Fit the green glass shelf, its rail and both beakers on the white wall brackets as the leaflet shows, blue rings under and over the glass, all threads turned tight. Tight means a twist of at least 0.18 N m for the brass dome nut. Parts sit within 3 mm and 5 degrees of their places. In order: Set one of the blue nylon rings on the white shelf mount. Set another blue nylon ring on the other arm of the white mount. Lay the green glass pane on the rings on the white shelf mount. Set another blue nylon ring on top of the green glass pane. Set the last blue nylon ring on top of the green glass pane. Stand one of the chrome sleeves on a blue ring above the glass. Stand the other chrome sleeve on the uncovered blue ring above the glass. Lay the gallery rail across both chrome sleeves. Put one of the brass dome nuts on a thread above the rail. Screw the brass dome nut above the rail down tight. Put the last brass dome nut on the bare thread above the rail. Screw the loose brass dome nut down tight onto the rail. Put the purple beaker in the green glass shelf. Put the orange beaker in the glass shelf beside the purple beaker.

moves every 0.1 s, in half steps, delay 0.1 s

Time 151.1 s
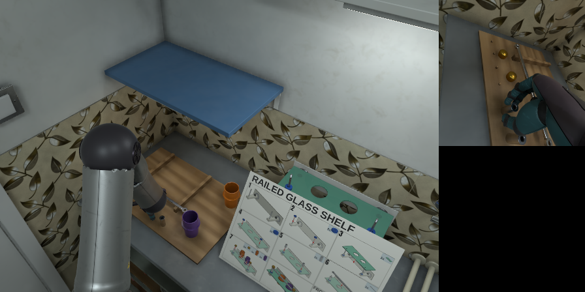C543 R443735423500600500476500597015t515531624i524560625m506562625r490540566l478539559e451604359

Rm500496500
Rt499500500i500499500m499500500
Rt500504499i500496499m500498499r500500499
R501500496t500508498i499494499m500496498r500500497l501500498
hold
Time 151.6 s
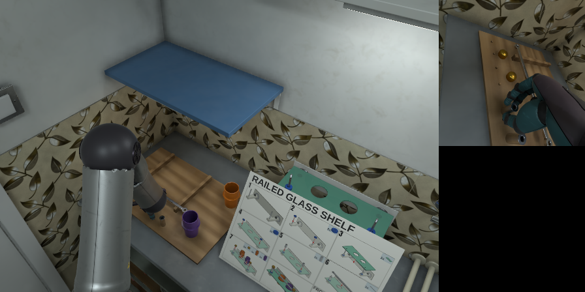C543 R443735423500600500476500597011t515534624i524560625m506559625r490540566l479539559e451604359

R501498496i499495499m500496498r500500497l501501497
R501492496r500500497
R501486496r500500497l500500498
R501474498r500500497l500500498
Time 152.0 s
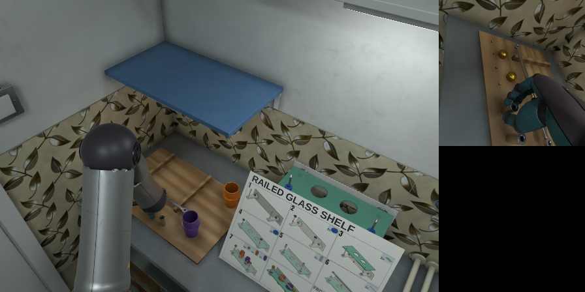C543 R444735423500600500476500597010t515534624i524559626m506559625r490540562l479540556e451604359

R501466498
R501464496r500501497l500501498
R501468496
Rt501508497l500501498
